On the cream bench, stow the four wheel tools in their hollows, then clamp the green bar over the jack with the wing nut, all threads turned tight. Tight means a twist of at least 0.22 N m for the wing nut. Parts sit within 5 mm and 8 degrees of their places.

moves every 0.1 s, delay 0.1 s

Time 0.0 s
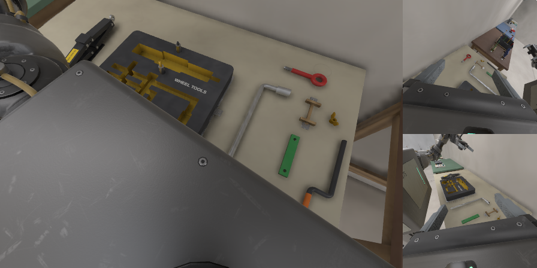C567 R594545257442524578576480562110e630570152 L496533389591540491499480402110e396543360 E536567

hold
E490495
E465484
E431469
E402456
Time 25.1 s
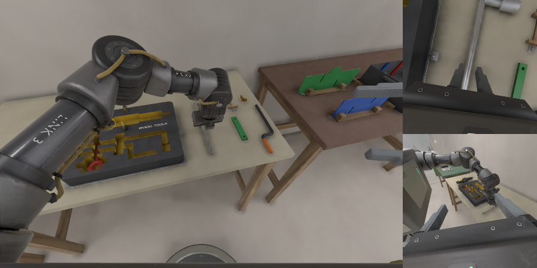C551 R566548303407524529524480595110e658573240 L505636381490590543597500523028e463544332 E500550

hold
hold
hold
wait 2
L498507505499500500500e500510501
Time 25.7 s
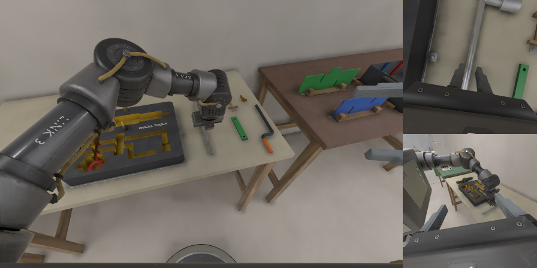C551 R566548303407524529524480595110e658573240 L505637382490590543597499523028e463544332 E500550

Re500499499 L497513508e499518501
L497515508e501517500
L498512506e501513500
L499507504e502507499
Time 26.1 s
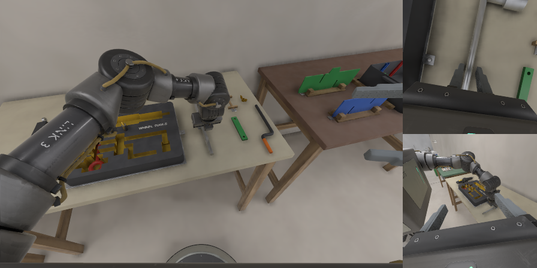C551 R566548303407524529524480595110e658574240 L504642385490590542597500523028e463551332 E500550

L499504501
hold
hold
L500499501
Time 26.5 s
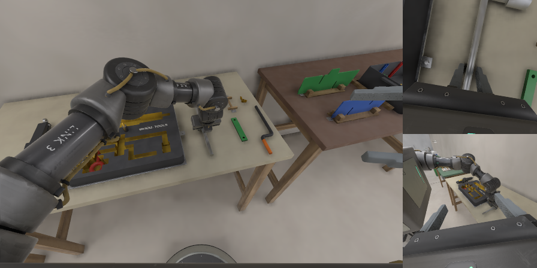C551 R566549303407524529524480595110e658575240 L504645385490590542597500523028e463553332 E500550

hold
L500500500500500500472
hold
hold
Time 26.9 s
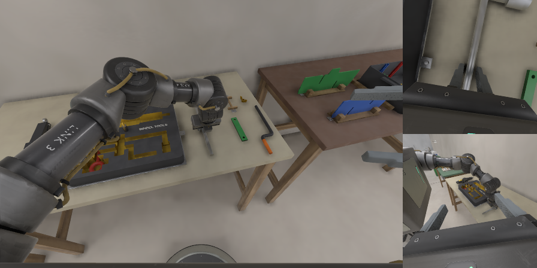C551 R566549303407524529524480595110e657574240 L504645385490590542597500523023e463553332 E500550

hold
hold
hold
L500487500
L500473500
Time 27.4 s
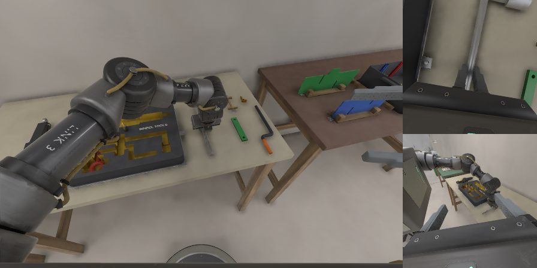C551 R566549303407524529524480595110e658574240 L504645385490590542597500523016e463552332 E500550

L500456501
L500444499
L500436500501502500500
L499434500501505500500
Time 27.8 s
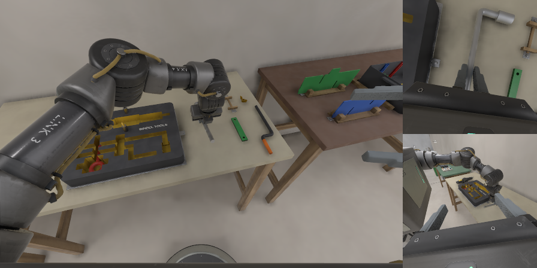C551 R566549303407524529524480595110e658574239 L504626385490591541597500523016e460538332 E500550

L491439498502514500500
L481446495502523500500
L467457490501527500500e435463497
L458466487501528500500e428469492
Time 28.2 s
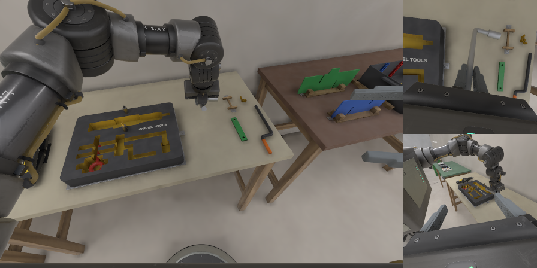C551 R566549303407524529524480595110e657574239 L499603383501591542600500498016e440521332 E500550

L452474485501529500500
L451479483501529500500
L450484483501528500500
L450488483501528500500
